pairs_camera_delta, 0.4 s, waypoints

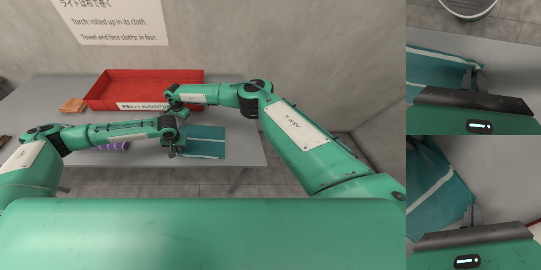R -123 -63 789, 5 64 77, -87 -36 35, 3. L -127 76 692, 4 53 85, -100 -2 5, 11. Base. Head 0 55. Camera 626, 0 -57 -82

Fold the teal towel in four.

R: position x=+0 y=+1 z=+2 grip=+2 | L: position x=+0 y=+2 z=+3 rotation rx=+0.0 ry=+0.1 rz=-0.1 grip=-7 | base forward=+0 left=+0 turn_left=+0.0
